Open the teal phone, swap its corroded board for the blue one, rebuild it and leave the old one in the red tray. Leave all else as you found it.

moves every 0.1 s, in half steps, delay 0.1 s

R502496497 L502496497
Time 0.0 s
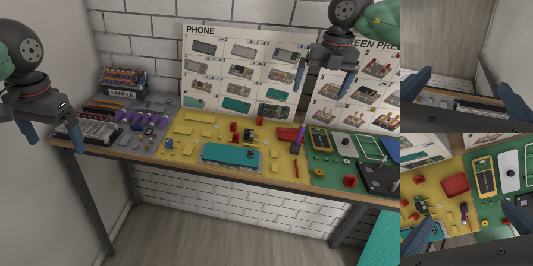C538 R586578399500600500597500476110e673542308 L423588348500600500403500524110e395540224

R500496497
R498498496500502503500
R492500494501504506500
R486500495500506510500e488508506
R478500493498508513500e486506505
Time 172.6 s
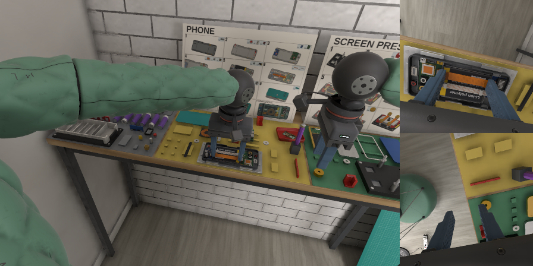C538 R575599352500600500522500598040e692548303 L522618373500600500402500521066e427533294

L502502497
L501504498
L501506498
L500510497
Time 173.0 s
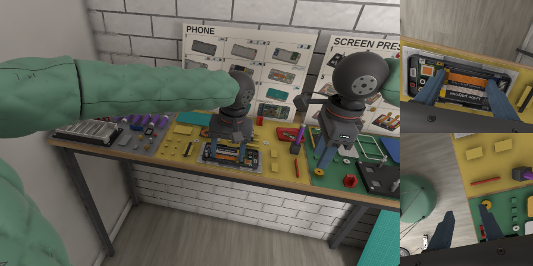C538 R575599352500600500522500598040e692548303 L522618373500600500402500521066e427532295

hold
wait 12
L502502497
L502498497500500500510
L502496497500500500508
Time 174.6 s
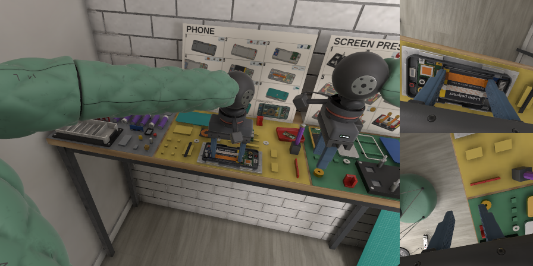C538 R575599352500600500522500598040e692548303 L522618373500600500402500521066e427533295

hold
hold
L500494497
L496482499
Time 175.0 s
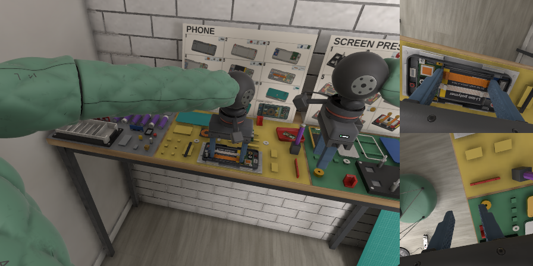C538 R575599352500600500522500598040e692548303 L522618373500600500402500521074e427532295

L488470503497500500500
L469464514492500501500
L448468526488500503460
L431480535485500504460e502514511
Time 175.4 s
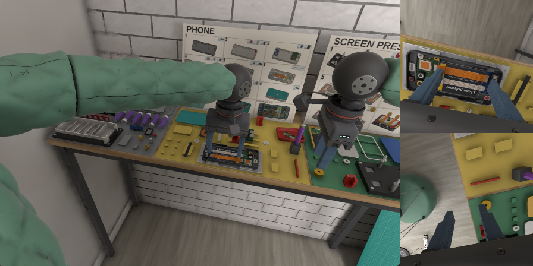C538 R575599352500600500522500598040e692548303 L519614375500600497402500521074e427532293

L424492538484500505460e504518518
L424496538484500505464
L429496534485500504500
L449504524490500503500
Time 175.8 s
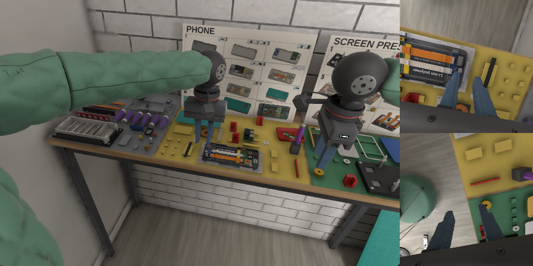C538 R575599353500600500522500598040e692548303 L503611383497599485402500521014e426534294

L469510514495502504500
L486506505
L496500499499500502500
hold
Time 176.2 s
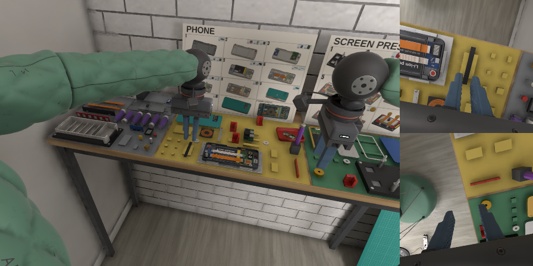C538 R575599352500600500522500598040e692548303 L495613387496598480402500522014e426535295

L502496497
hold
hold
L501506498
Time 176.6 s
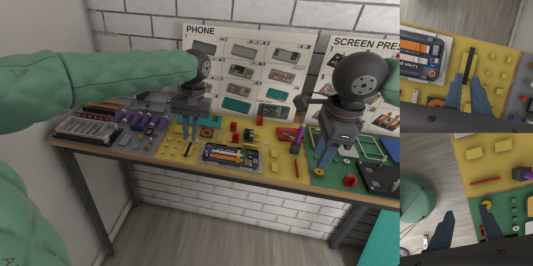C538 R575599352500600500522500598040e692548303 L495613387495598479402500522014e426535296

L501518498500502500500
L500524497
L500520497
L501510498
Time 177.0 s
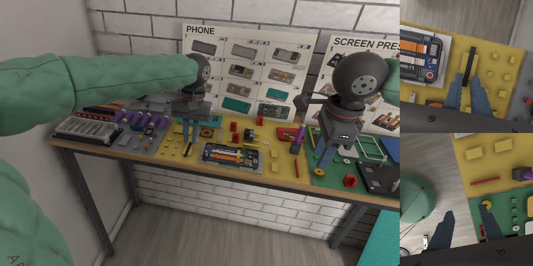C538 R575599352500600500522500598040e692548303 L495617387495598479403500522014e426536296

L502504497
hold
hold
L501496498501500498496
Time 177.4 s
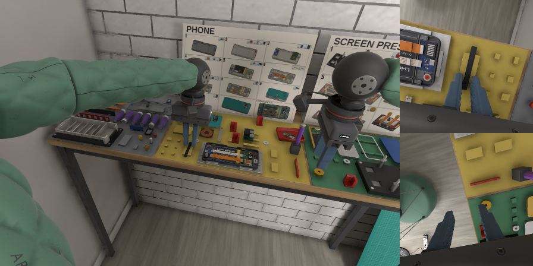C538 R575599352500600500522500598040e692548303 L495619387495598479403500522014e426537297

hold
hold
L502496497502500501497
hold
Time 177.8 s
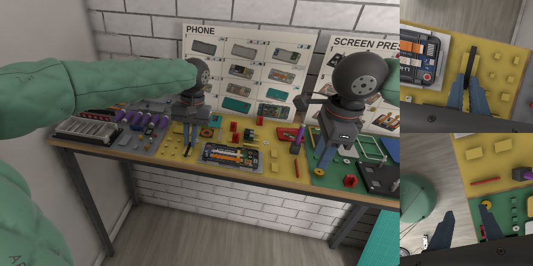C538 R575599352500600500522500598040e692548303 L495619387496598480403501522010e426537296

hold
hold
L500492497
L501488498
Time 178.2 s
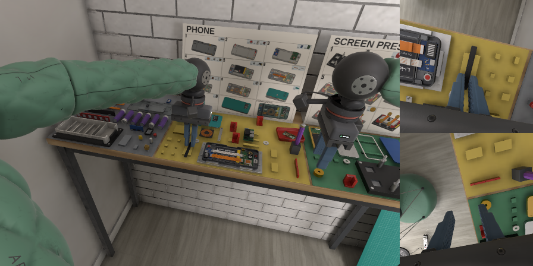C538 R575599352500600500522500598040e692548303 L495619387495598480403500522008e426537296

L505478496
L512468494
L532462487
L553466480e527488523
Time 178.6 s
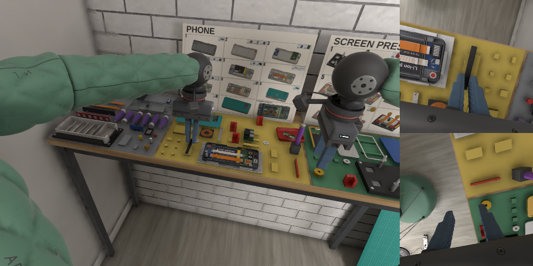C538 R575599352500600500522500598040e692548303 L497615387496598480403500522008e426536296

L567480475499498502500
L567498475498496499500
L552510481
L528516489
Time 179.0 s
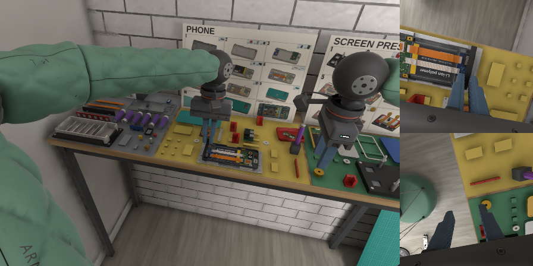C538 R576599352500600500522500598040e692548303 L510612382496598480402500521008e431532298

L510512493500500500500
L504502495
hold
hold
